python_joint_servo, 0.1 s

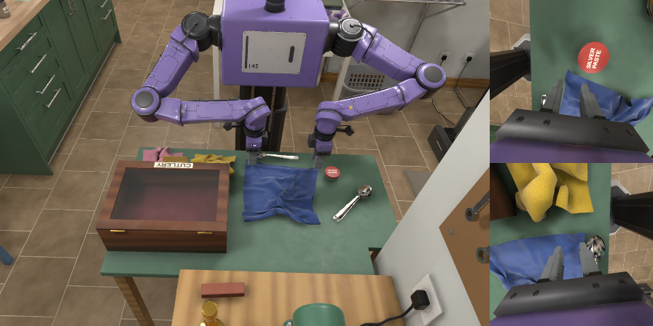R joints 56 35 95 127 -82 -116 38, 312 -54 53, 0 0 -100, -100 1 0, 32. L joints 67 62 85 137 -86 -97 16, 320 175 53, 1 0 -100, 100 -1 1, 34. Torso joints 834. Base. Camera 1150 -117 931, -68 3 -73, 0 100 4
right.servo_j([0.985, 0.614, 1.656, 2.217, -1.437, -2.019, 0.667])
right.gripper.move(0.032)
left.servo_j([1.177, 1.087, 1.487, 2.384, -1.507, -1.694, 0.275])
left.gripper.move(0.034)
torso.move(0.834)
base.move(0.000, 0.000, 0.000)

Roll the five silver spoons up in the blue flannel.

right.servo_j([0.947, 0.616, 1.646, 2.196, -1.497, -1.989, 0.634])
left.servo_j([1.144, 1.070, 1.477, 2.353, -1.556, -1.665, 0.259])
base.move(0.000, 0.000, 0.001)
